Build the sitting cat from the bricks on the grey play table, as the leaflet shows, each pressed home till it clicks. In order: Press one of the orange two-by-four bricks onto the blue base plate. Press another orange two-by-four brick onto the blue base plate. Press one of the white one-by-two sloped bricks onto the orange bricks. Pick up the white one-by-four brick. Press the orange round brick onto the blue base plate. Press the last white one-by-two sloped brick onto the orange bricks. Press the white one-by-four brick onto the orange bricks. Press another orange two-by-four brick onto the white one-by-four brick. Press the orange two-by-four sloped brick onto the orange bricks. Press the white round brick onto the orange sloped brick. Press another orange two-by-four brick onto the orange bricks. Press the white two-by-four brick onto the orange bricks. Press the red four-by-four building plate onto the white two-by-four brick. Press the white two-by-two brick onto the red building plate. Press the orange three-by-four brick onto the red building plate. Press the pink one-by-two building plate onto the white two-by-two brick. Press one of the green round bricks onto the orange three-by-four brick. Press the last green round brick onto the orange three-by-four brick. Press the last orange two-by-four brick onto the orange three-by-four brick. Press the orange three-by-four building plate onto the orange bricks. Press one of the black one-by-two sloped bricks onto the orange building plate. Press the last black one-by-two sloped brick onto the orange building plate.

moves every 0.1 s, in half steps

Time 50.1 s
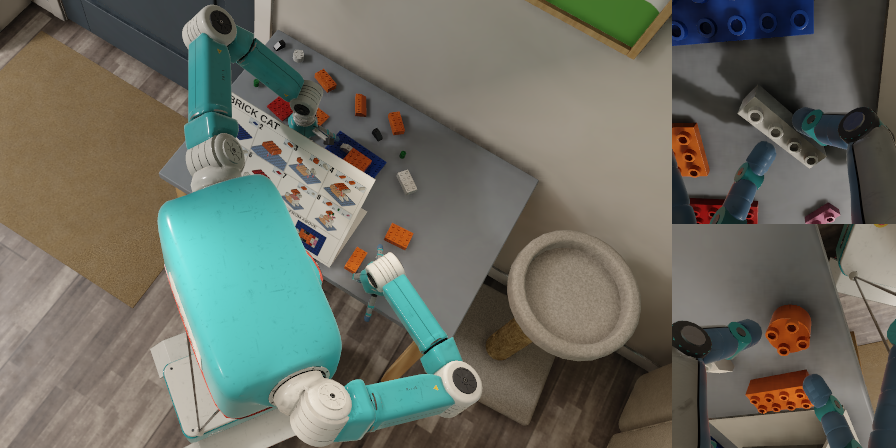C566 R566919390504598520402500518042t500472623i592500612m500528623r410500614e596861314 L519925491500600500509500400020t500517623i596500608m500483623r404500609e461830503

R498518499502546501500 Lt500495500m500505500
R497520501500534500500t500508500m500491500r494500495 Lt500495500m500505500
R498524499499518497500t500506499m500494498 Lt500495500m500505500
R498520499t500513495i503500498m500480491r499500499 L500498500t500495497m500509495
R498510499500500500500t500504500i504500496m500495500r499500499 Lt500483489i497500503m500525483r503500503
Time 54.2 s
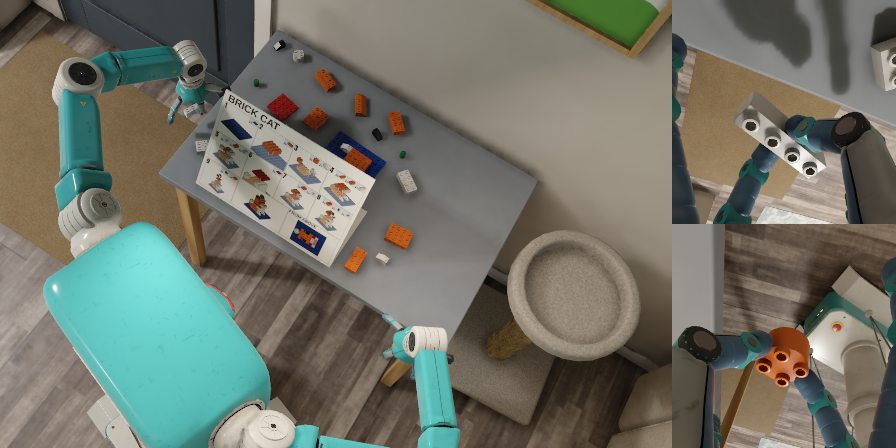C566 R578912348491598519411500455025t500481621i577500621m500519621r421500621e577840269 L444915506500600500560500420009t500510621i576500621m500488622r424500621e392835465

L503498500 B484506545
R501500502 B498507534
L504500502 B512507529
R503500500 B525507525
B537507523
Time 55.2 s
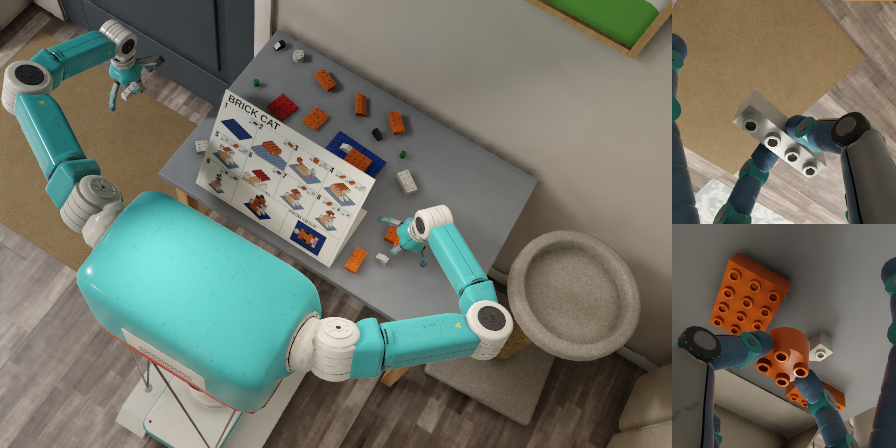C566 R584912421485598514433500426025t500481621i577500621m500519621r421500621e611840346 L402915521500600500585500447009t500510621i576500621m500488622r424500621e368835463

B553513532
R497496499 B545514523
B535515511
R501496494 L501496498 B524516500
B511517487
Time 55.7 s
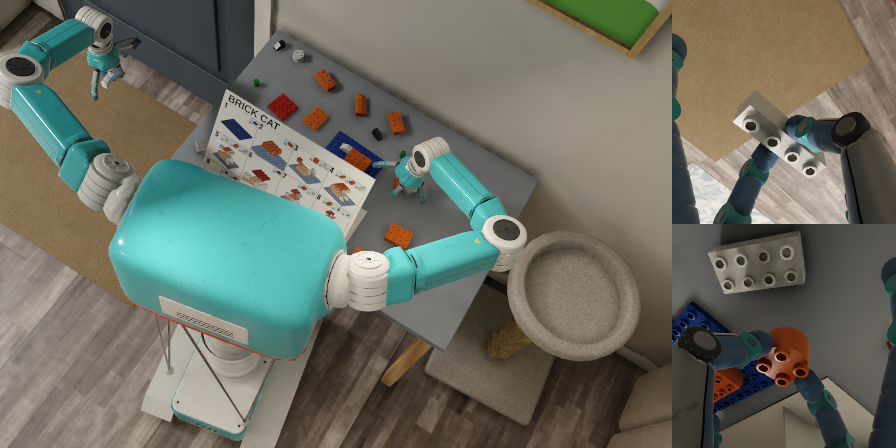C566 R584912458483598511445500416025t500481621i577500621m500519621r421500621e622840388 L389916529500600500592500461009t500510621i576500621m500488622r424500621e363835466

hold
hold
hold
hold
hold
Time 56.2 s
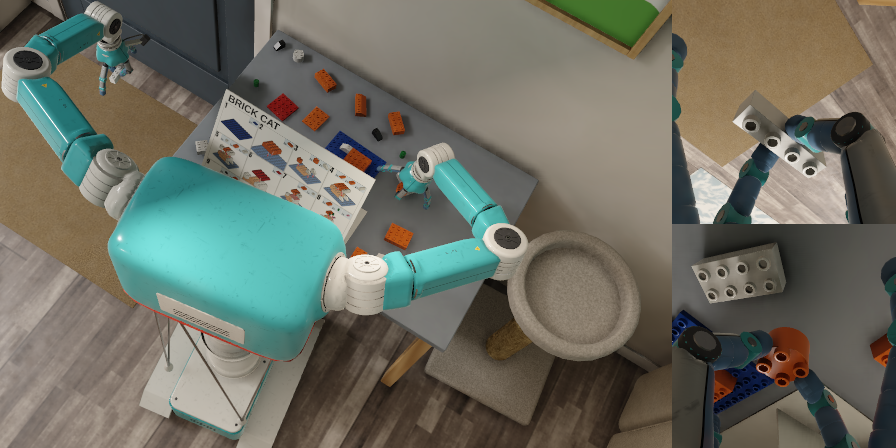C566 R586912454483598512442500419025t500481621i576500621m500519621r421500621e622840382 L394916532500600500590500457009t500510621i576500621m500488622r424500621e367835471

hold
Lt500474480i499500501m500538462
hold
hold
R489496507 B500500500
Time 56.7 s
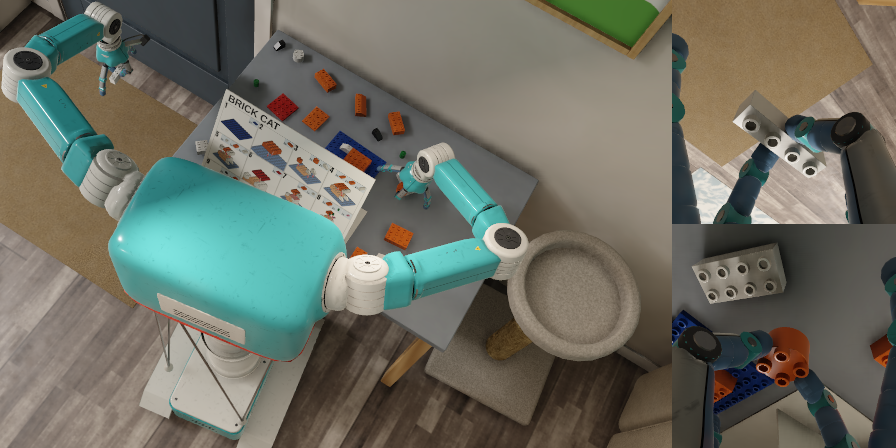C566 R586912454483598512442500419025t500481621i576500621m500519621r421500621e622840383 L394915532500600500590500457009t500510622i576500622m500489622r424500621e367835471

R474496519
R451496536
R439500554 L502498501
R430500560500498500500
R431502554
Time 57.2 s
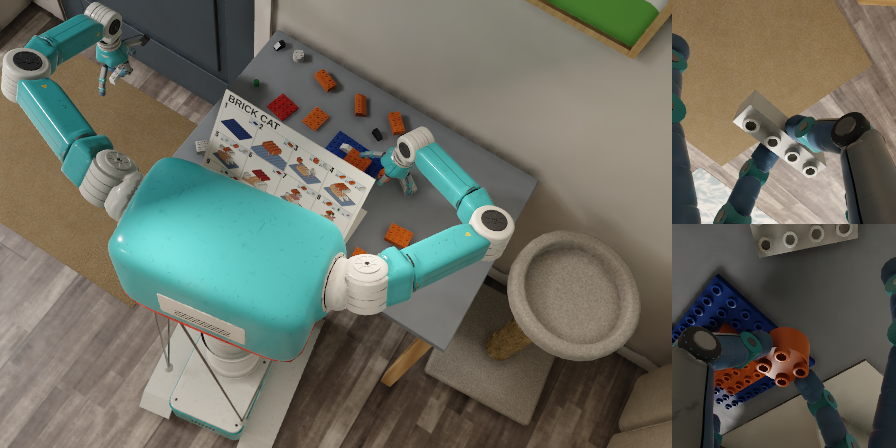C566 R575912463483598512442500418025t500481621i576500621m500519621r421500621e615844396 L394915532500600500591500457009t500510622i576500622m500489622r424500621e367835470

R453510534 L500496498
R479518515i499500501m500461468r501500500
R495512503
R500504498502500501500
Rr502500501
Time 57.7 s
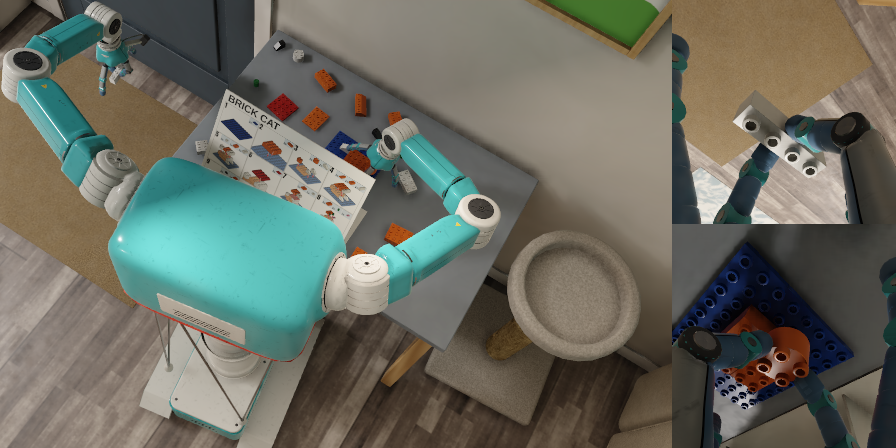C566 R567916470483598512443500418025t500481621i576500622m500519621r422500621e611847402 L394915532500600500591500458009t500510622i576500622m500489622r424500621e367835471

hold
hold
R500512498500502500500
R501524498
R500526498
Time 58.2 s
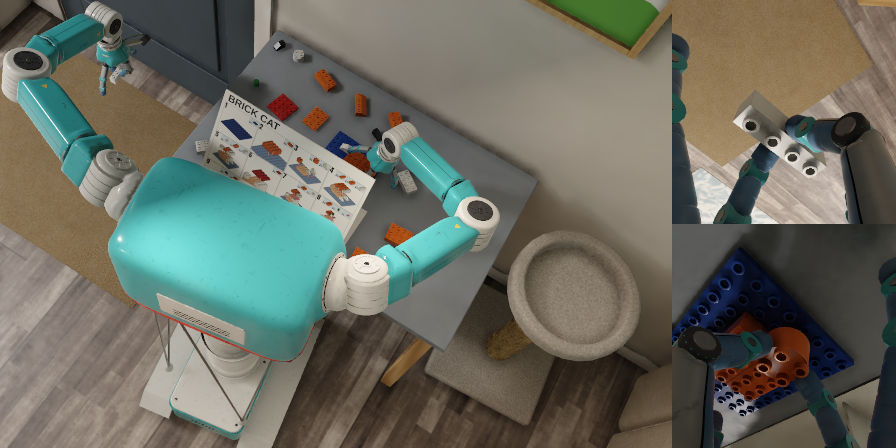C566 R567918470483598512442500419025t500481621i576500622m500519621r424500622e611849402 L395915532500600500590500457009t500510622i576500622m500489622r424500621e367835471

R496518499500500498500 L498498499
R496510501 L497498497
R500506500
R500506498
R500504498
